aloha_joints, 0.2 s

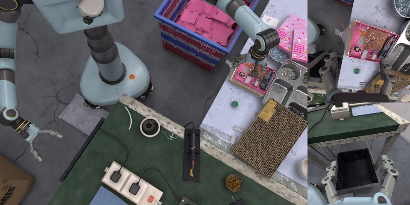R joints 4 32 93 77 -47 128, 545 -307 734, 68 54 -50, 60 -80 -3, 104. L joints 24 64 80 58 -102 139, 429 640 858, 3 6 -100, 52 85 6, 104. Torso joints 353. Camera 789 122 1848, -30 7 -95, 24 97 -1
[0.421, 1.115, 1.392, 1.013, -1.788, 2.420, 1.00, 0.076, 0.557, 1.620, 1.343, -0.823, 2.228, 1.00, 0.353]

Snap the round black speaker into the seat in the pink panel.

[0.341, 1.187, 1.545, 0.972, -1.736, 2.530, 1.00, 0.077, 0.556, 1.620, 1.342, -0.823, 2.227, 1.00, 0.353]
